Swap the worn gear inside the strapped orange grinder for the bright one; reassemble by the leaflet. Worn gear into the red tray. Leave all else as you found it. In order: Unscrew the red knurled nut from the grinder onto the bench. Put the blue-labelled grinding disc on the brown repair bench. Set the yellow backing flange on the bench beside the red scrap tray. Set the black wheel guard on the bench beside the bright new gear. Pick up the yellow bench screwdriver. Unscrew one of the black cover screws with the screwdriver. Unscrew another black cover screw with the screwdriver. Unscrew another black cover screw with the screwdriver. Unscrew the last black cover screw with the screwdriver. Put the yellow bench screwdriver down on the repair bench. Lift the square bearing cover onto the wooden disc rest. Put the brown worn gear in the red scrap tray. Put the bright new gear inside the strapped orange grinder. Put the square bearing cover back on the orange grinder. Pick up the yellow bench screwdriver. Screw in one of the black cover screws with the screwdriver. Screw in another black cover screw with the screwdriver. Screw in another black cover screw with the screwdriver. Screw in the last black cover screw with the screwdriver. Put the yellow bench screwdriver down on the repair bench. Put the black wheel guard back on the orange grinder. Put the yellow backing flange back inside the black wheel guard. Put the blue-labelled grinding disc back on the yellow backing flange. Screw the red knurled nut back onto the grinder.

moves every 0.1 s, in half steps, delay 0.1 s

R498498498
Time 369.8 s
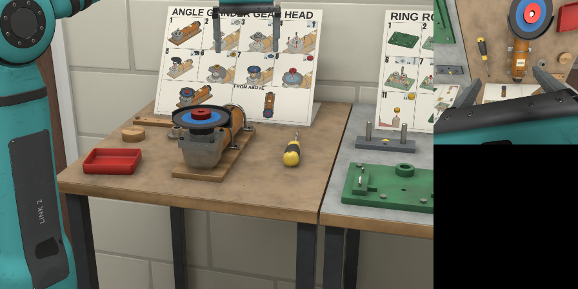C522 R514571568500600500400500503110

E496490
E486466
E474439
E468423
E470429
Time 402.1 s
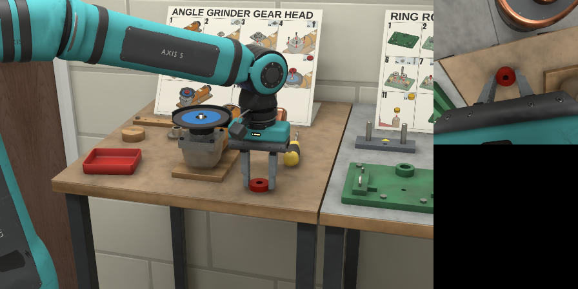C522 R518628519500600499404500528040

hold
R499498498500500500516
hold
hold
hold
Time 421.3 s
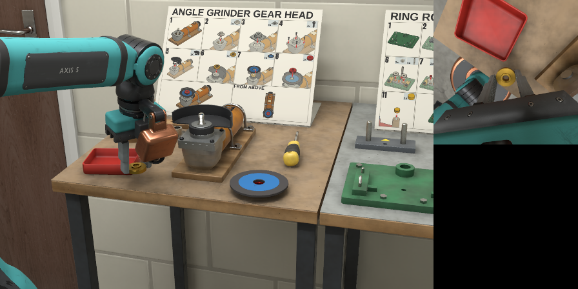C522 R456625532491599512582501557040

R500526497
hold
hold
R500502500498500499516
hold
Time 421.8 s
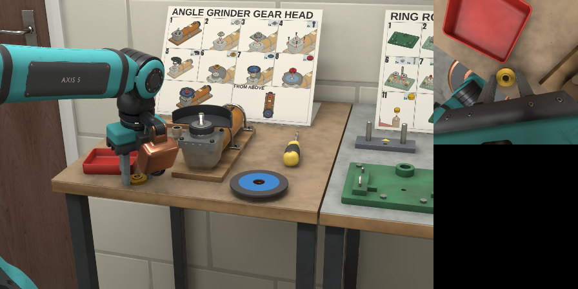C522 R456628532491599512582501557050

hold
hold
R501496498
R501478498
R502450497
R504418498
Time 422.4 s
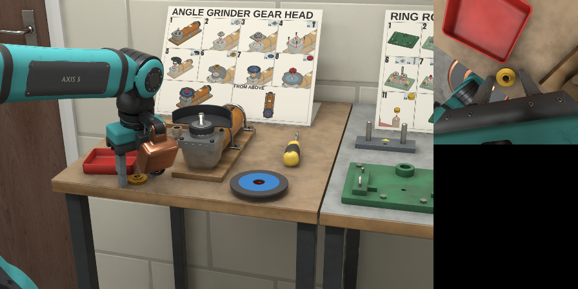C522 R456627532491599511582500557056

R506396499500498500500
R517388507500492500500
R529388515498486499466
R545396527497478498500
R557404538495470496500
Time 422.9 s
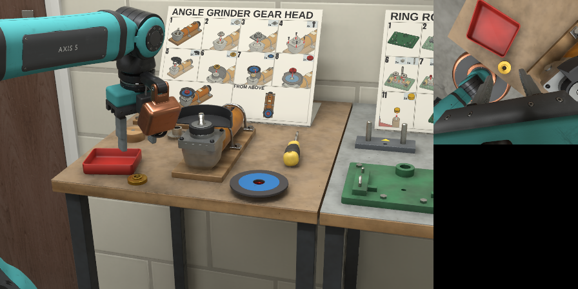C522 R459604533492599511579500561041

R573422549494462495500
R584438556493458493500
R592452561493454493500
R595460563495452491500
R597462565494452489500
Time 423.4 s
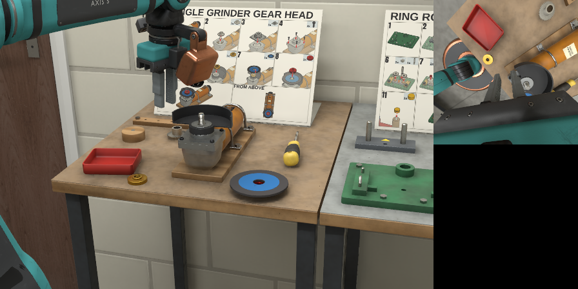C522 R476589544494600504557501582022

R594464561495454489500
R578470551497462490500
R559478537499470494500
R534486521499482496500
hold
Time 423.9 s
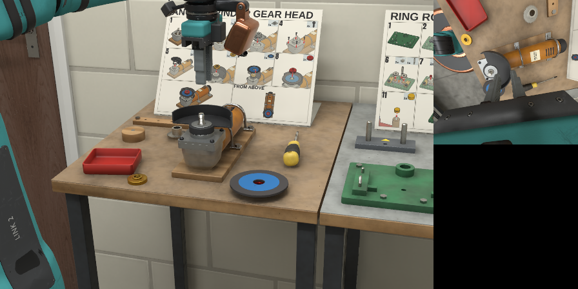C522 R493583556499600500531500595022

hold
hold
hold
hold
R499524498502500499500
R498552499
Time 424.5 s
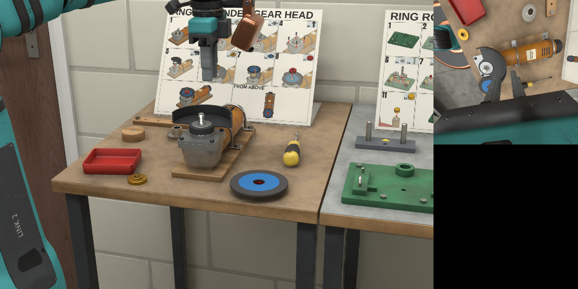C522 R494583557500600499529501596022

R498578499
R498584499
R499572498
R499552498
R499528496
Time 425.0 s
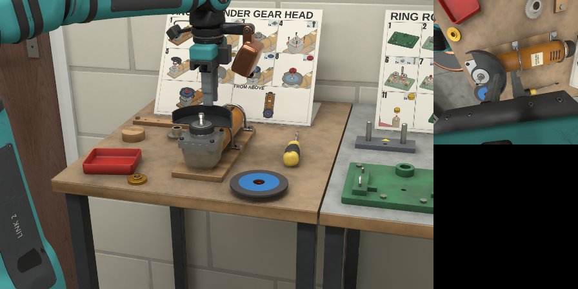C522 R494599557500600500529500596022

hold
hold
hold
R500498500500500500478
hold
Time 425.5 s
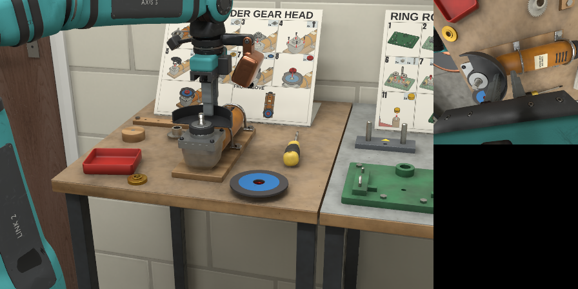C522 R494601557500600500529500596022

hold
hold
hold
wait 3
R499472498
R498446499500498500500
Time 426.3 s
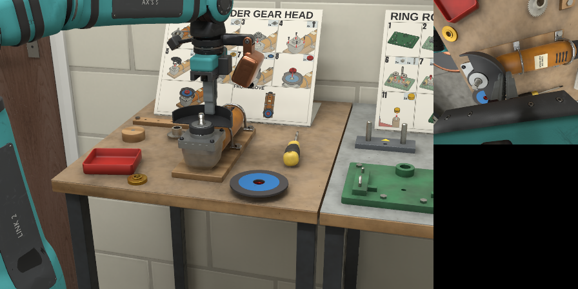C522 R494601557500600500529500596004

R489416503498490501500
R474410512496478499500
R453432524490458501500
R434468534486442501500
R424496540482430501500
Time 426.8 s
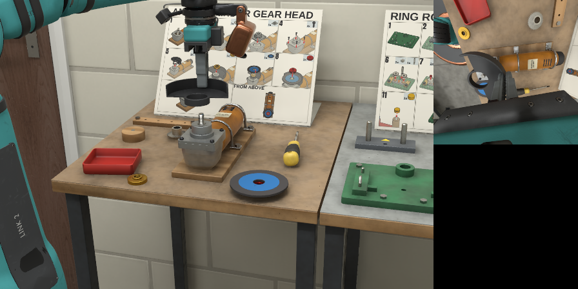C522 R487586560501600495508505600004

R419508542482428499500
R419514541482426497500
R421522543482426497500
R423540542483428495500
R427560542483430493500
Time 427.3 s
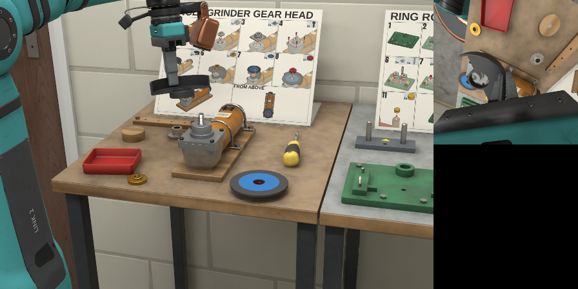C522 R470591570509598483454519587004

R435580538489438492500
R446594534491448492500
R465608520494466495500
R479614510497482497500
R493606501
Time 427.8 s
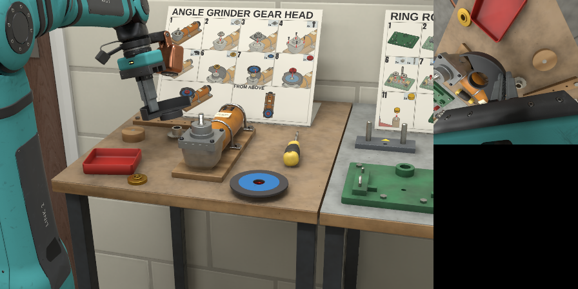C522 R460612577521596481428528564004

R497592497
R502568496
R505548493
R503524495
R502508496
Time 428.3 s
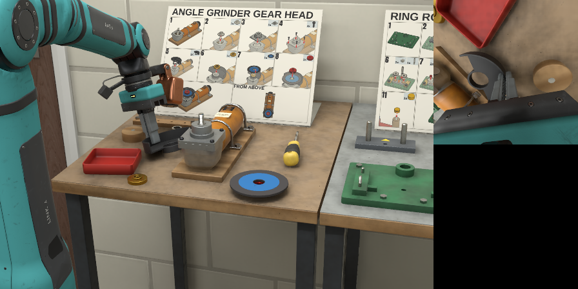C522 R460627576521596481428528564004

hold
hold
R500504497500500500510
hold
hold
hold
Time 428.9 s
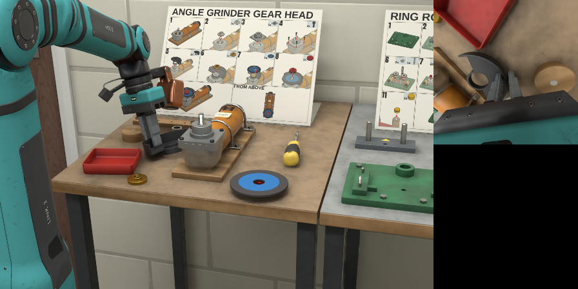C522 R460628576521596482428528564014

R500482500
R499456501
R500424500500504500500
R506396498501512501500
R528392489503534503532
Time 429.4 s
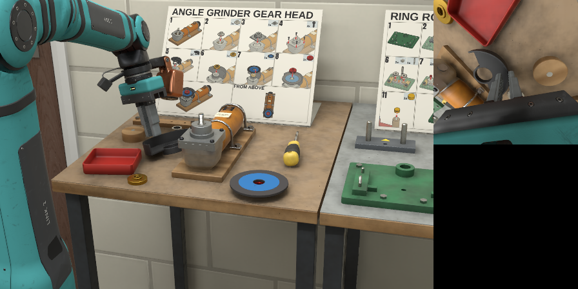C522 R460617576520596481430528565014

R560406477506564503500
R587424465507588504500
R603436459509602505500
R607442458510608503500
R610448459510610502500
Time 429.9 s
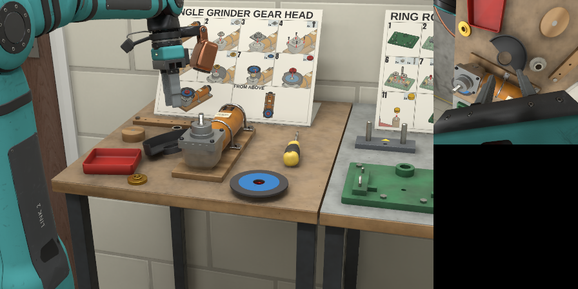C522 R478600570504598480480521596046

R612458460511612498500
R616472458510612496500
R618488458511614494500
R619502459510614493500
R619514460509614491500
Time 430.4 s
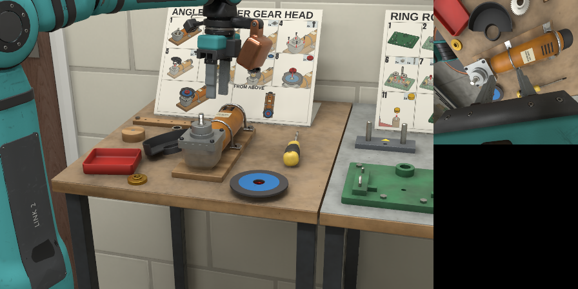C522 R503595562492599491560512579046

R620524460507614490500
R620530459504614487500
R623532459502614487500
R611530461501604487500
R593526465500586490500
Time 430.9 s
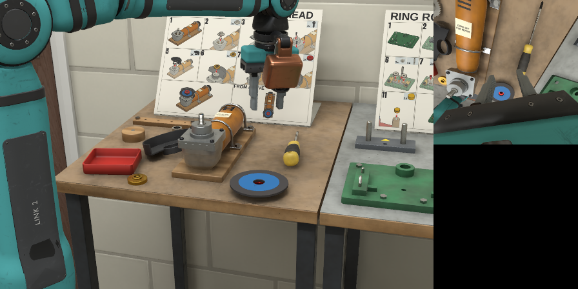C522 R529601554496600500600504508046

R564518475501560492500
R535508484500532494500
hold
hold
hold
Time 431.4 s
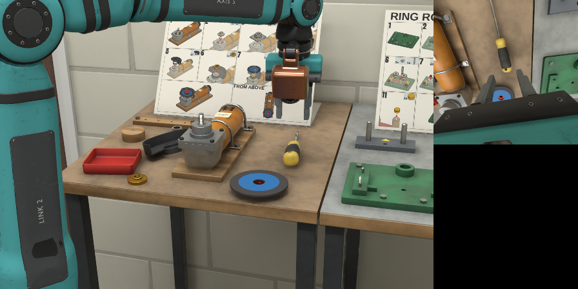C522 R537603551500600500598500481046

hold
R498520498
R500546498500498500500
R500576498
R502592498500498500500
R500592498
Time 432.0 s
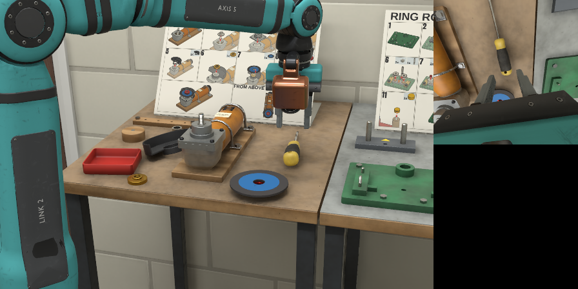C522 R538612551500600500598500482046

R500578498
R498558498
R498542498
R498524498
hold
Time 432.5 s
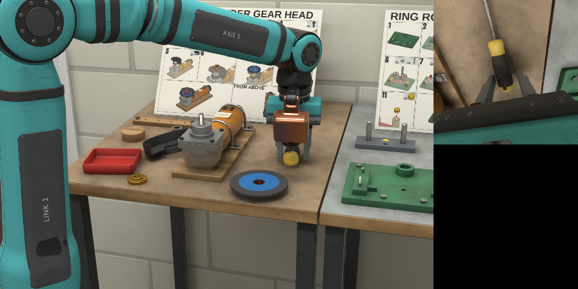C522 R538627551500600500598500482046

hold
R498496498500500500497
R498496498500500500496
hold
R498498498500500500497
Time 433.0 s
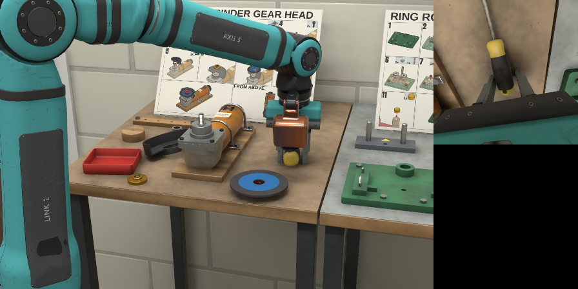C522 R538628551500600500598500482042

hold
R500498498500500500497
hold
R500496498500500500497
hold
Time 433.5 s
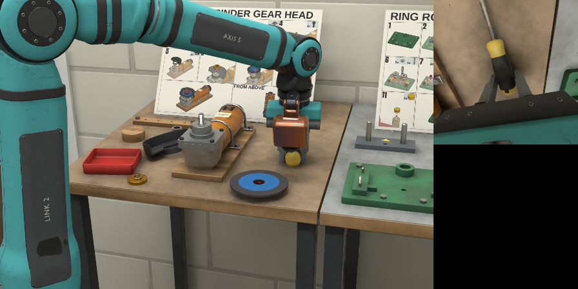C522 R538628551500600500598500482034

R498498498500500500497
R498498498
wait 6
R496496499
hold
hold
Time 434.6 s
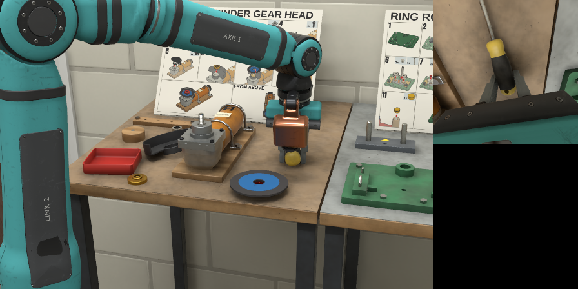C522 R537628551500600500598500482033

hold
hold
R500470498
R500438500
R502402500500494498500
R506386501496486499500
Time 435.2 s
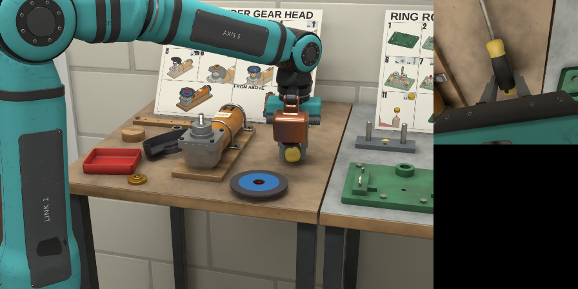C522 R538622551500600499598500483033

R523388502488468500500
R539402504478450501500
R553424507472436499500
R556438509468428496500
R549450512467426491500
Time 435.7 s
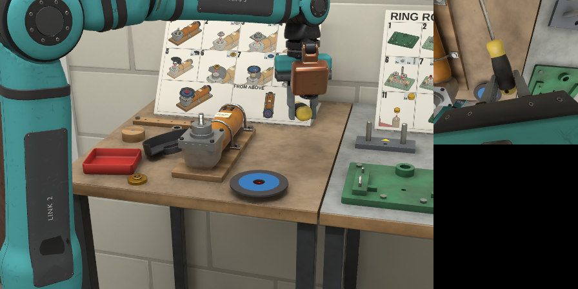C522 R545601552502599487599500514033

R540456516466428487500
R527462521464430480500
R513466525465430475500
R499470530464432470500
R488474533466434465500
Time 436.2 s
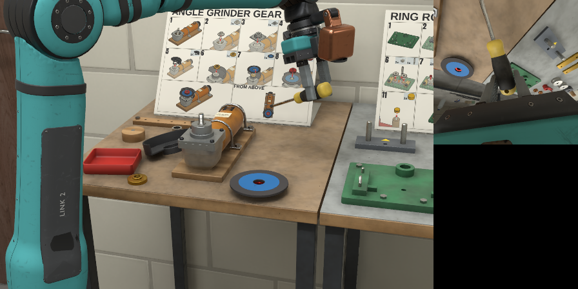C522 R552593557527591468577500564033

R480478539469434460500
R476482543474436459500
R472492543479442461500
R469506539486450464500
R469524528491466476500
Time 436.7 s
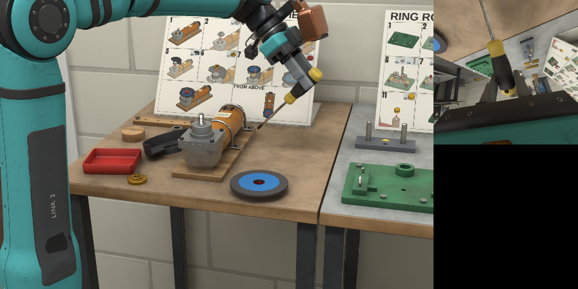C522 R548589565565570472539500592033

R470534516
R472528509501494496500
R473514508503498501500
R473496506505500509500
R470486505506500519500
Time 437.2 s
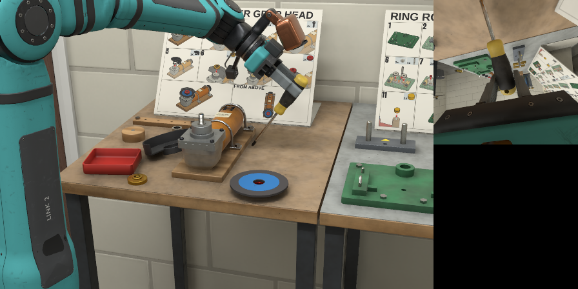C522 R542595569573564478529500596033

R464480507509500531500
R459476510512500538500
R453476512515500543500
R450476513514500546500
R448478514514500546500
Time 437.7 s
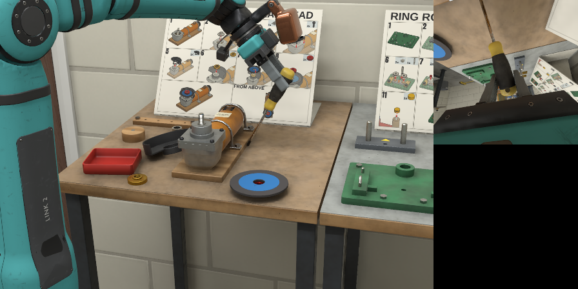C522 R534591571555582484529500596033

R448482514514500546500
R448484514514500546500
R446486514514500548500
R444490515514500548497
R446492514514500546500
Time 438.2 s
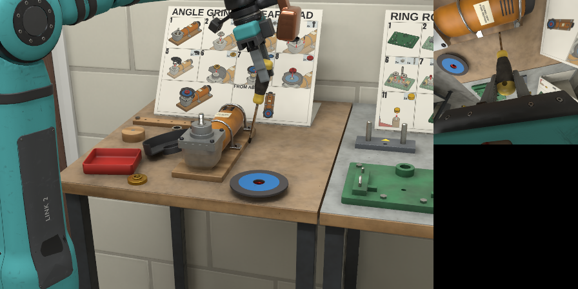C522 R523588575524597493529500596032

R453494512512500538496
R465494508509500529508
R478496504506500519500
hold
hold
